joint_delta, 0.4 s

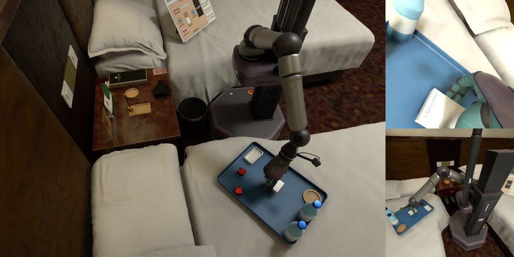R joints -92 63 4 66 -55 39 94, 97 669 576, -1 1 -100, 77 64 -1, 52, tips 15 13 125, 23 79 125, 6 79 125, -10 41 57, -22 41 51. Torso joints 433. Base. Camera 476 1062 1546, -5 -59 -80, -100 10 -1

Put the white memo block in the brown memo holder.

R531418444631527513610485t501512499i499494499m499494499r499501499l500500499
